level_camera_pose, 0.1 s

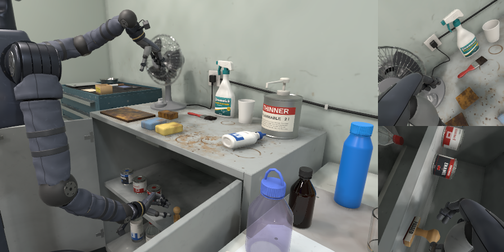R -92 650 944, 90 40 19, -16 -12 98, 45, tips 15 17 124, 24 77 125, 7 77 125, -10 40 65, -22 40 58. L -161 64 1153, 0 100 0, -72 0 -69, 96, tips 15 12 123, 21 -106 124, 4 -106 125, -13 -107 122, -28 -104 102. Camera 1202, 0 28 96, 100 0 0
R477662486590540519484488598045t500500500i500500500m500500500r500500500l500500500 L460516538500600500428500431096t500500500i500500500m500500500r500500500l500500500

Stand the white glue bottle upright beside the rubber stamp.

R469656479589543518484491598045l501499501
